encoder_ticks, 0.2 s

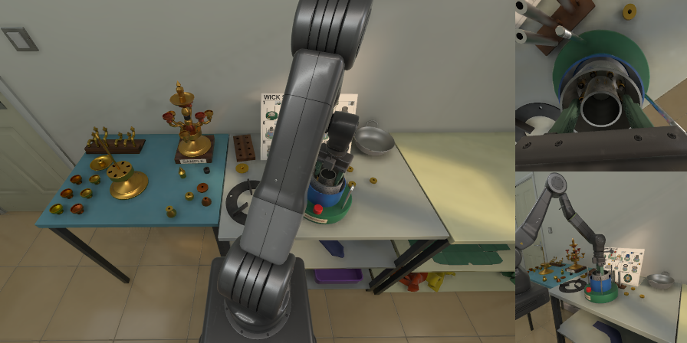R joints 24 45 93 0 42 13, 464 -254 931, 0 0 -100, -60 -80 0, 66. Torso joints 535. Base. Head 0 48. Camera -89 -1 1575, 67 0 -75, 0 -100 0
2323,2557,3108,2046,2527,2191,66,535,0,0,2048,2049,2595

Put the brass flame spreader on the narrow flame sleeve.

2318,2526,3103,2046,2564,2196,66,535,0,0,2048,2049,2595
